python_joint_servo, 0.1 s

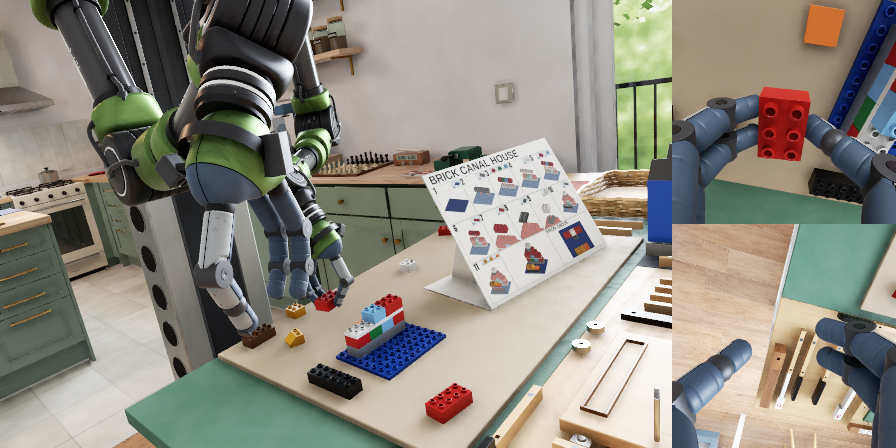R joints 4 21 95 -37 -97 -124, 600 -319 317, 0 0 -100, -33 94 0, 45, tips 0 -32 145, 12 30 146, -12 31 146. L joints -58 -24 107 -37 -70 -105, 262 41 97, -2 0 -100, 99 13 -2, 25, tips 0 20 144, 12 -22 146, -12 -22 146. Torso joints 813. Base. Camera 921 -531 467, -70 67 -25, 71 68 -17
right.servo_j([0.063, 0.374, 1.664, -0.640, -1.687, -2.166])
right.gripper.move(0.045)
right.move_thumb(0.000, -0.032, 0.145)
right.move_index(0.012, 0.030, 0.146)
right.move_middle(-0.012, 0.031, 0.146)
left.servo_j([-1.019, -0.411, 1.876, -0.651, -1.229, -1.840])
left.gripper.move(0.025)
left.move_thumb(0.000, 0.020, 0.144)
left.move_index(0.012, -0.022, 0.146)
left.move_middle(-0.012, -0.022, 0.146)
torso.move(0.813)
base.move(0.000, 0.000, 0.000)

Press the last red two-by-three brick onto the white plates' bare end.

right.servo_j([0.063, 0.375, 1.663, -0.640, -1.687, -2.166])
left.servo_j([-0.844, -0.318, 1.870, -0.545, -1.143, -2.143])
left.gripper.move(0.010)
left.move_thumb(0.000, -0.003, 0.134)
left.move_index(0.012, -0.001, 0.139)
left.move_middle(-0.012, -0.002, 0.138)
